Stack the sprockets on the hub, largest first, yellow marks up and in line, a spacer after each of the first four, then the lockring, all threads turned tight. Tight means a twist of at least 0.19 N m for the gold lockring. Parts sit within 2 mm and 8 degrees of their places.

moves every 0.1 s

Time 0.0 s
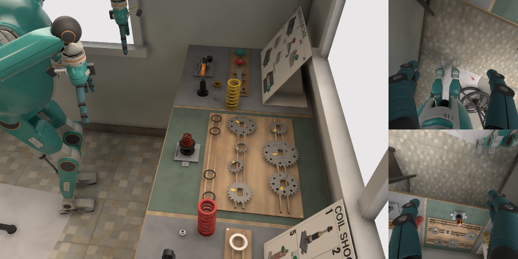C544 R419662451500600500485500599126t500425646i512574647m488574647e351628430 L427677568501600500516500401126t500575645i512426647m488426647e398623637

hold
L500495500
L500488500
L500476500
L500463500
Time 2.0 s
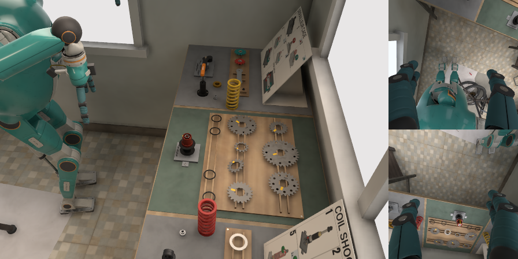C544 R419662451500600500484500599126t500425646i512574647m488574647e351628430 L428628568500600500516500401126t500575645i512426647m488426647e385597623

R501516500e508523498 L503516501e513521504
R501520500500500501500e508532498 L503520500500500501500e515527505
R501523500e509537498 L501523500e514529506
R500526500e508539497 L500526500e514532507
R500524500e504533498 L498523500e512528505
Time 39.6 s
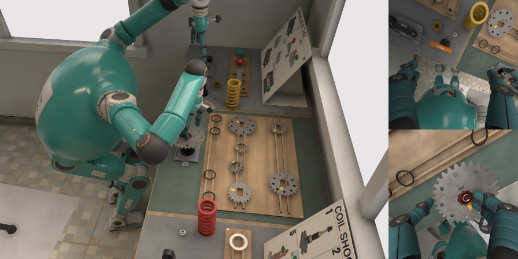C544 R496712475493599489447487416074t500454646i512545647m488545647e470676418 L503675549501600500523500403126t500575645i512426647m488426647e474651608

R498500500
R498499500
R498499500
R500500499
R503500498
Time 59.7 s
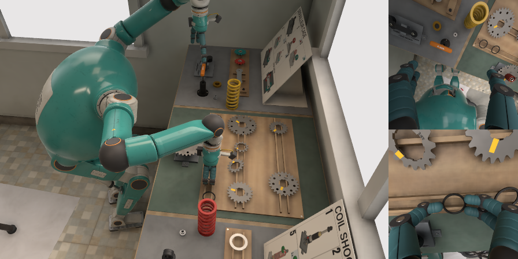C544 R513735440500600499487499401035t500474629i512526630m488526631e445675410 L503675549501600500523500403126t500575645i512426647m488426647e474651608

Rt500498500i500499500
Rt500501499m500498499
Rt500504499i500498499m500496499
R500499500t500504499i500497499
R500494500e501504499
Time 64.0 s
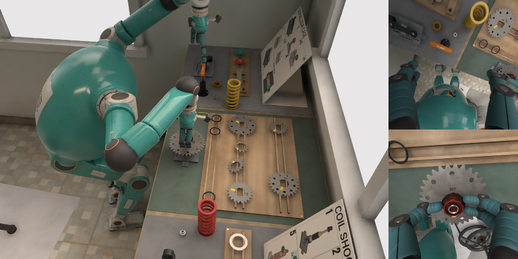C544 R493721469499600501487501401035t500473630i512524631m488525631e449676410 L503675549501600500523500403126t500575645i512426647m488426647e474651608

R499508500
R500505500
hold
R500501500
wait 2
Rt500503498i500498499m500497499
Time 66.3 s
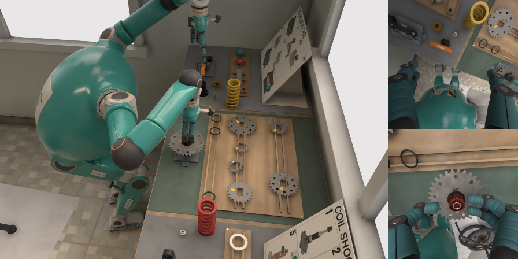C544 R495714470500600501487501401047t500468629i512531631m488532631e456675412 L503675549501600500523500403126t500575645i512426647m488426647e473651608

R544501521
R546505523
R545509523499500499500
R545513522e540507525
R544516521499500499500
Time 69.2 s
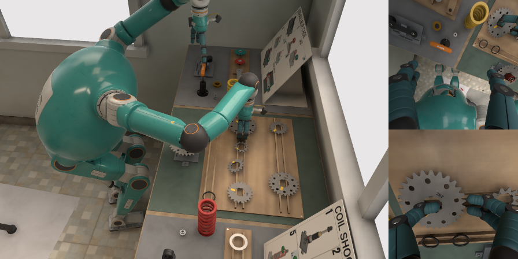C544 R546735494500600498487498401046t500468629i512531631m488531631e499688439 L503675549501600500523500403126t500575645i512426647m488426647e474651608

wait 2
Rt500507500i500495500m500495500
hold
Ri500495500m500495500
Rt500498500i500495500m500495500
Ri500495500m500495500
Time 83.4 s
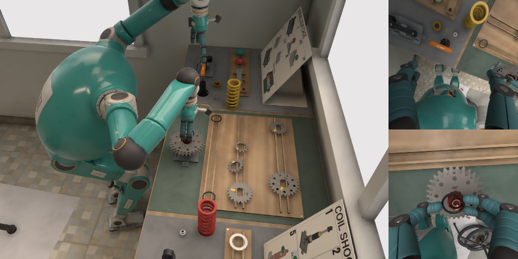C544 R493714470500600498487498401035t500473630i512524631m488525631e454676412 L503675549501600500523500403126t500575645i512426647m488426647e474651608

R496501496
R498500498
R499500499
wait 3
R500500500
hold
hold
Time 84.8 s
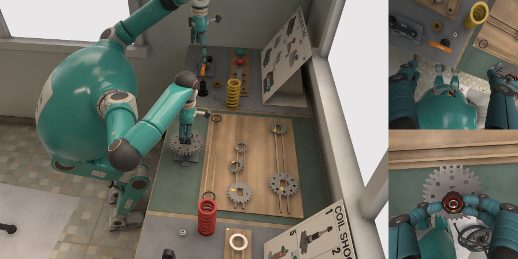C544 R493716469501600499487499401035t500473630i512524631m488525631e451676411 L503675549501600500523500403126t500575645i512426647m488426647e474651608

hold
R499501500
R499501499
R500501499
R501501500
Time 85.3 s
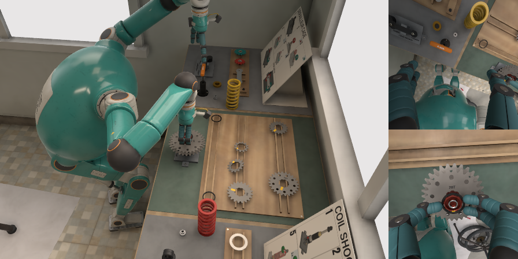C544 R492716469501600499487499401035t500473630i512524631m488525631e450676411 L503675549501600500523500403126t500575645i512426647m488426647e474651608

R501502500
R500503500
R499506500
R500508500
R500509500
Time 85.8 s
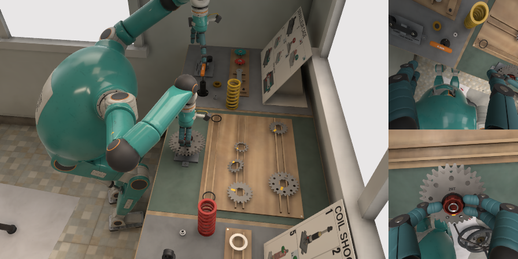C544 R493719469501600499487499401035t500473630i512524631m488525631e450676410 L503675549501600500523500403126t500575645i512426647m488426647e474651608

R500508500
R500506500
R500504500
hold
hold
R500501500
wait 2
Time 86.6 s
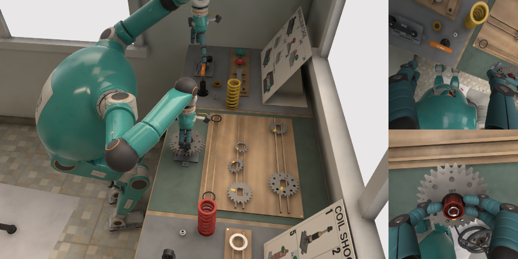C544 R492722469501600499487499401035t500473629i512525631m488525631e449676410 L503675549501600500523500403126t500575645i512426647m488426647e474651608

Rt500503499i500497499m500497499
Rt500499500i500499500m500499500
Rt500498500i500502500m500502500
Rt500497500i500503500m500503500
Rt500496500i500505500m500505500
Rt500497500
hold
Ri500502500m500502500
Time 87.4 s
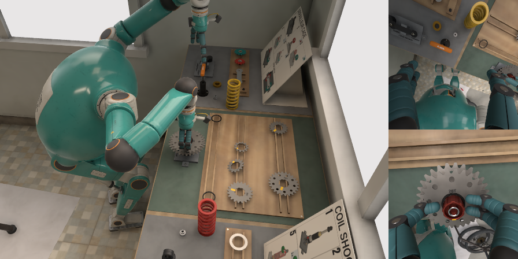C544 R492722469501600499487499401043t500469629i512528631m488529631e449676410 L503675549501600500523500403126t500575645i512426647m488426647e474651608

R500497500
R500490500
R502483500500502500500t500501500i500501500
R504480499500504500500
R514483495500514500500m500499500
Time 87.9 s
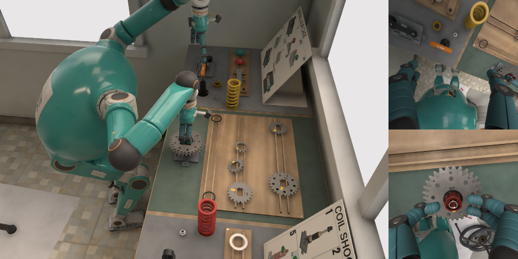C544 R494715468501600499482499402044t500469629i512530631m488530631e451676411 L503675549501600500523500403126t500575645i512426647m488426647e473651608

R528492490501528500500i500499500
R539499487501539500500
R544502485500545500500
R546504484500548499500
R546506484500548499500
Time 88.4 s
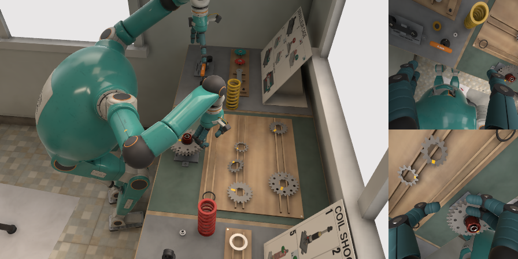C544 R513714462500600500423500436043t500469629i512529631m488529631e460676414 L503675549501600500523500403126t500575645i512426647m488426647e473651608

R545508484500548499500
R545510485500548499500
R545511485500547499500
R545511484500548500500e525506512
R545511484499548500500
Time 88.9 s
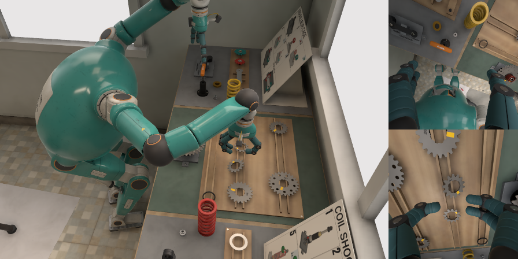C544 R540720452499600502404499529043t500469629i512529631m488529631e474680419 L503675549501600500523500403126t500575645i512426647m488426647e473651608

R546510485499547499500
R546512485500548499500
R546512484500548500500
R545511485499547500500
R543510486499545500500
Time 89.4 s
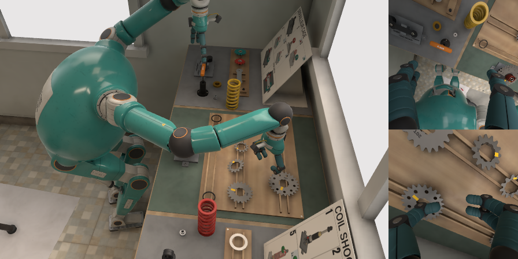C544 R564726444499600502462497592043t500469629i512529631m488529631e491685431 L503675549501600500523500403126t500575645i512426647m488426647e473651608

R539508487499540499500
R531506490499532499500
R525504492499525499500
R519505494500518499500
R512507496499511499500
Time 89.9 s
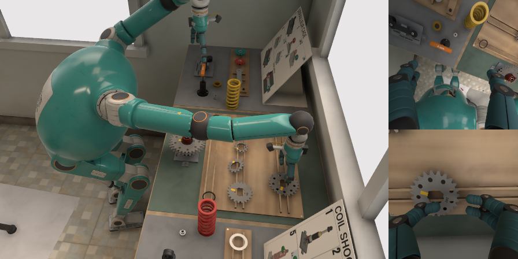C544 R577730439500600504511497599043t500469629i512529631m488529631e505686451 L503675549501600500523500403126t500575645i512426647m488426647e473651608

R506506498499505500500
R502504499
hold
R500501500
hold
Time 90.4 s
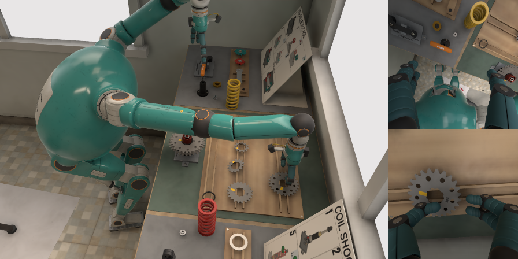C544 R578732439500600503513497599043t500469629i512529631m488529631e507687454 L503675549501600500523500403126t500575645i512426647m488426647e474651608

hold
hold
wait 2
R497504499500500499500t500501500
R493508498t500503499i500498499m500498499
R492509498t500503501i500497500m500497500
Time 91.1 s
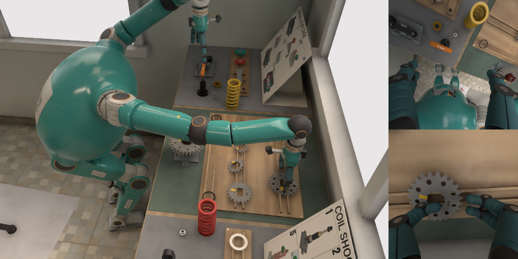C544 R576734438501600502513498599040t500471629i512528630m488528630e504688448 L503675549501600500523500403126t500575645i512426647m488426647e474651608

R495508500501500499500t500502500i500498500m500498500
R499506501t500503499i500497499m500497499
R500503500t500500499i500499500m500499500
R500502500t500500501
Rt500499501i500501501
Rm500501501
hold
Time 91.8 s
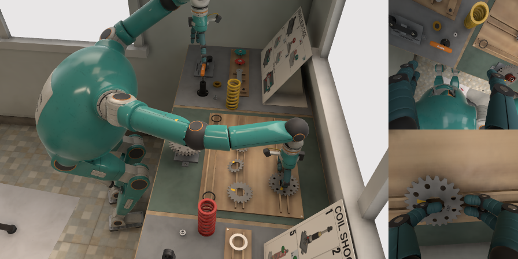C544 R576736438502600503513496599037t500472629i512526630m488526630e502690444 L503675549501600500523500403126t500575645i512426647m488426647e474651608

Ri500501501
hold
Rt500504500i500497501m500496501
Rt500505500i500496500m500495500
Ri500495500m500495500
Rt500503500i500495500m500495500
Rt500502500i500495500m500495500
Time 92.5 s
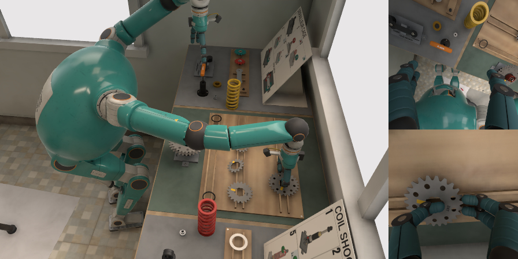C544 R576736439502600503513496599028t500477629i512522630m488522630e502690444 L503675549501600500523500403126t500575645i512426647m488426647e474651608

Rt500497500i500499500m500500501
Rt500500499i500498499m500498499
Rt500504497i500497498m500496498
R500500499t500508497i500493498m500493498
R499494499m500493498
R498486501500496500500
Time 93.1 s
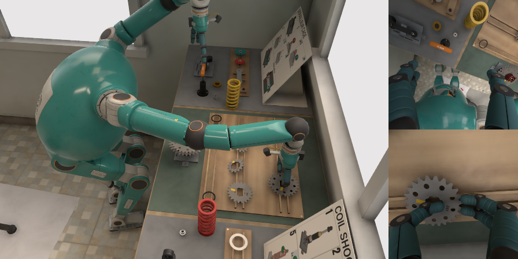C544 R575734438501600503513497599026t500476630i512520630m488520631e502689444 L503675549501600500523500403126t500575645i512426647m488426647e474651608

R491483505499482499500t500509496m500493497
R483483508499466498500
R477487508499457498500e476490472
R476489510499454498500e477491475
R475491511499452498500
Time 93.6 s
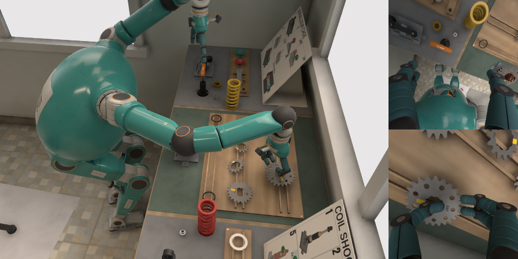C544 R565727443504600502446500584026t500476630i512520631m488520631e493685433 L503675549501600500523500403126t500575645i512426647m488426647e474651608

R475491511499452498500
R475490510499452498500
R475491510498452498500t500507497i500495498m500495498
R476491511498452497500t500504498i500497499m500497499
R476491511498452497500
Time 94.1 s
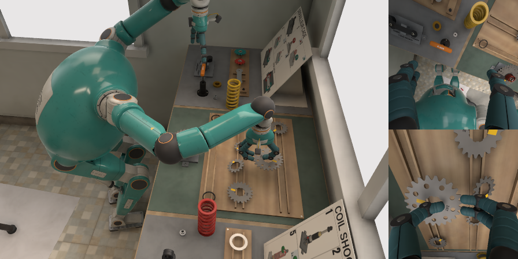C544 R554722448507600503402507519026t500476630i512520631m488520631e481682423 L503675549501600500523500403126t500575645i512426647m488426647e474651608

R475490510497452498500
R475490510497452498500
R475491510496452498500
R475491511496452497500
R476490511496452497500
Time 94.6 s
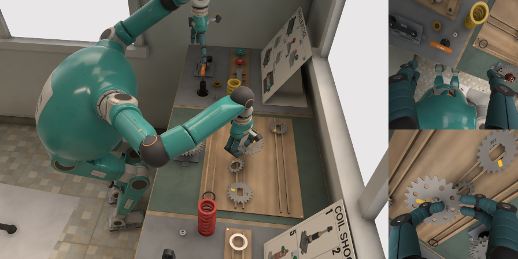C544 R539717454511599503431509428026t500476630i512520631m488520631e472679418 L503675549501600500523500403126t500575645i512426647m488426647e474651608

R476490510496452497500
R476491510495452498500
R475491510495452498500
R475491511495452497500
R475492511494453497500
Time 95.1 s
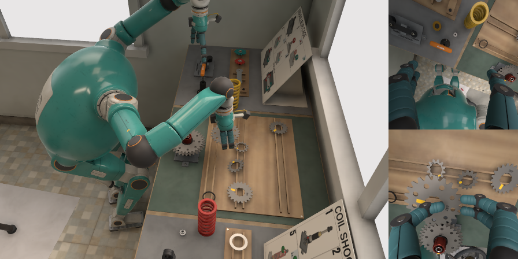C544 R525712460514599503514501401026t500476630i512520631m488520631e463676414 L503675549501600500523500403126t500575645i512426647m488426647e474651608

R476493510494453497500
R476495510494452498500e487500495
R475497511493452497500e488501495
R474499511493453497500e487500496
R474502511493453498500e486500496
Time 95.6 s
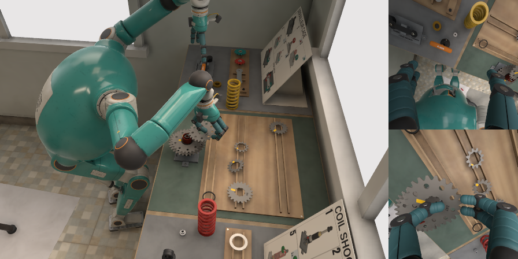C544 R513710465517599503580488442026t500477630i512520631m488520631e455675412 L503675549501600500523500403126t500575645i512426647m488426647e474651608

R475503511493453498500
R477502510493456498500
R479502508493462498500
R485502506495473498500
R492501504498483499500
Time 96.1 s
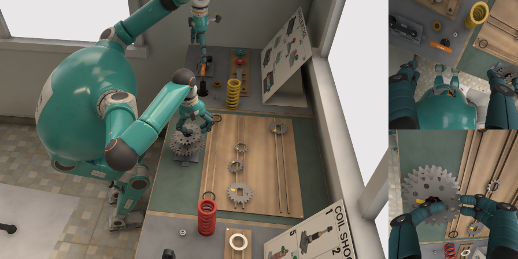C544 R501712470520598503597480515026t500477630i512520631m488520631e449675410 L503675549501600500523500403126t500575645i512426647m488426647e474651608

R496500502499491500500
R498500501499496501500
hold
R499500500500499500500
hold
